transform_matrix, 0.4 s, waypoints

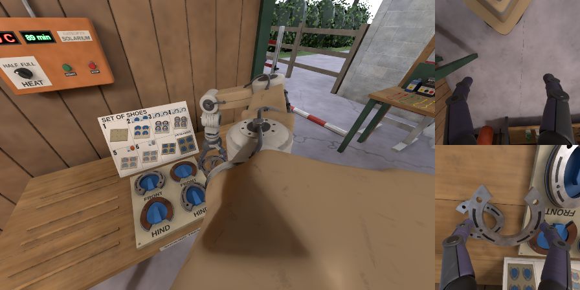R 199 -595 81, 0 0 -100, 71 70 1, 120, tips 0 -70 147, 0 66 147. L 307 312 97, 0 0 -100, -63 77 0, 126, tips 0 74 147, 0 -73 147. Base. Head -75 39. Camera 40 -85 617, 20 -75 -63, -97 -26 0
right matrix: -0.699 0.715 0.003 0.199 0.715 0.699 0.004 -0.595 0.001 0.005 -1.000 0.081; gripper: 0.120; thumb: 0.000 -0.070 0.147; index: 0.000 0.066 0.147
left matrix: -0.774 -0.634 0.003 0.307 -0.633 0.774 0.004 0.312 -0.005 0.001 -1.000 0.097; gripper: 0.126; thumb: 0.000 0.074 0.147; index: 0.000 -0.073 0.147
base: 0.000 0.000 0.000
head: -1.310 0.678

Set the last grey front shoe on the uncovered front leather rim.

right matrix: -0.680 0.734 0.007 0.307 0.734 0.680 0.002 -0.567 -0.003 0.006 -1.000 0.082; gripper: 0.105; thumb: 0.000 -0.046 0.151; index: 0.000 0.030 0.149
left matrix: -0.774 -0.634 0.003 0.307 -0.634 0.774 0.003 0.312 -0.005 0.000 -1.000 0.097
head: -1.308 0.678
